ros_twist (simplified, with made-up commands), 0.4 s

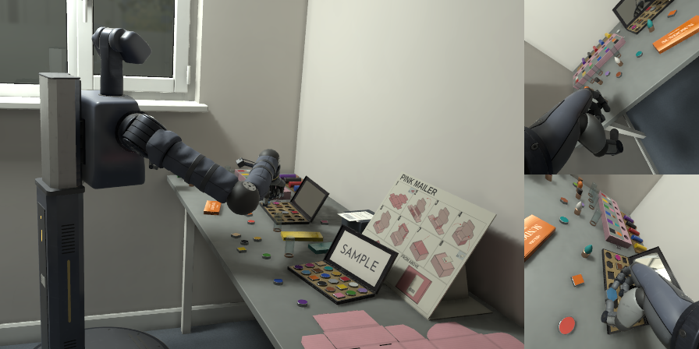R 561 -161 52, 2 3 -100, 73 68 3, 12, tips 17 27 106, 18 64 108, 6 43 70, -10 40 62, -21 39 56. L 383 323 80, 4 3 -100, -94 34 -3, 22, tips 16 -21 106, 17 -72 108, 6 -43 74, -9 -40 66, -21 -39 59. Base. Camera -599 -1757 659, 56 79 -24, 82 -56 6

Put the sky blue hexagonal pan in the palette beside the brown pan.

right_twist: {linear: {x: 0.152, y: 0.168, z: -0.020}, angular: {x: -0.02, y: 0.01, z: -0.14}}
right_gripper: {position: 0.010}
right_thumb: {thumb_x: 0.000, thumb_y: 0.000, thumb_z: 0.000}
right_index: {index_x: 0.000, index_y: 0.000, index_z: 0.000}
right_middle: {middle_x: 0.000, middle_y: 0.000, middle_z: 0.000}
right_ring: {ring_x: 0.000, ring_y: 0.000, ring_z: 0.000}
right_little: {little_x: 0.000, little_y: 0.000, little_z: 0.000}
left_twist: {linear: {x: 0.000, y: 0.000, z: 0.000}, angular: {x: 0.00, y: 0.00, z: 0.00}}
left_gripper: {position: 0.022}
left_thumb: {thumb_x: 0.000, thumb_y: 0.000, thumb_z: 0.000}
left_index: {index_x: 0.000, index_y: 0.000, index_z: 0.000}
left_middle: {middle_x: 0.000, middle_y: 0.000, middle_z: 0.000}
left_ring: {ring_x: 0.000, ring_y: 0.000, ring_z: 0.000}
left_little: {little_x: 0.000, little_y: 0.000, little_z: 0.000}
cmd_vel: {linear: {x: 0.000, y: 0.000}, angular: {z: 0.000}}
